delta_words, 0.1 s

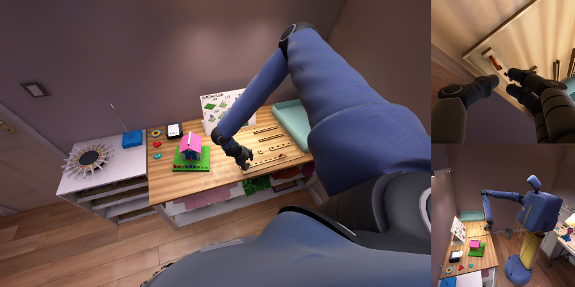R 198 815 535, 46 84 28, 22 -41 88, 12, tips 0 -18 177, 15 17 178, -15 16 178. Base. Head -22 50. Camera 909, 0 77 64, 100 0 0

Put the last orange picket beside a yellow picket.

R down 2 tipaway 0 close 1t500500500i500500500m500499499 B500500500
